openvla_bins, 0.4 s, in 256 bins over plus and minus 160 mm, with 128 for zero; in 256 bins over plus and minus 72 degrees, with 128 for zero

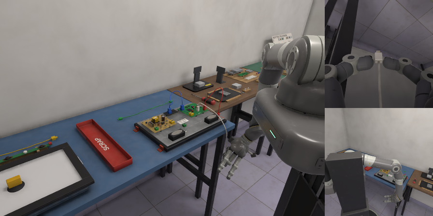R 344 301 1273, -51 72 46, -28 36 -89, 15, tips 0 -21 158, 30 125 157, 0 17 160, -30 125 157. Base. Camera 1447, 3 -89 -46

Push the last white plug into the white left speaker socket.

128 128 128 128 128 128 0 128 129 128 128 128 128 128 127 128 128 128 128 128 128 128
